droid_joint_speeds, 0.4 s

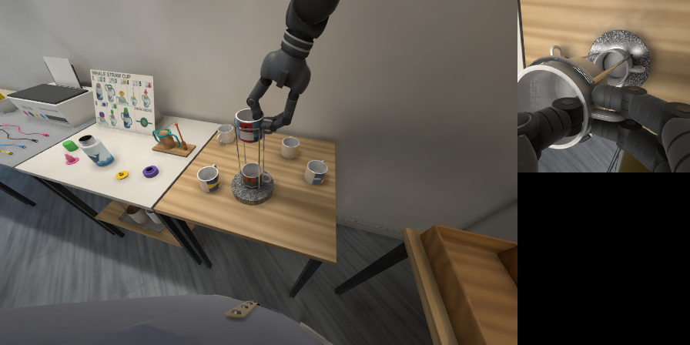R joints 138 17 -107 118 -45 34 -69, 545 161 1080, -2 30 -95, 7 -95 -30, 0, tips 0 -19 178, 15 -1 168, -15 -1 168. Torso joints 514. Camera 130 25 1331, 65 25 -72, 35 -94 0

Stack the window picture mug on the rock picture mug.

[-0.20, -0.05, -0.11, 0.13, 0.07, -0.33, 0.00, 1.00, 0.000, 0.000, 0.000, 0.000, 0.000, 0.000, 0.000, 0.000, 0.000, -0.001]
